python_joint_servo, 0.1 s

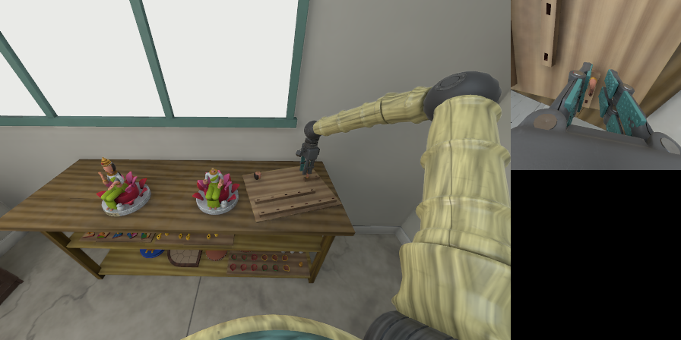R joints 126 47 22 84 -57 -57 -73, 792 -541 92, -1 0 -100, 100 -8 -1, 23. Torso joints 641. Base. Head -19 38. Camera 132 -29 702, 75 -25 -61, -32 -95 0
arm.servo_j([2.193, 0.824, 0.377, 1.464, -0.993, -0.995, -1.280])
arm.gripper.move(0.023)
torso.move(0.641)
base.move(0.000, 0.000, 0.000)
head.move(-0.329, 0.660)

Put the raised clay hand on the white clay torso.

arm.servo_j([2.177, 0.822, 0.375, 1.463, -0.995, -0.977, -1.280])
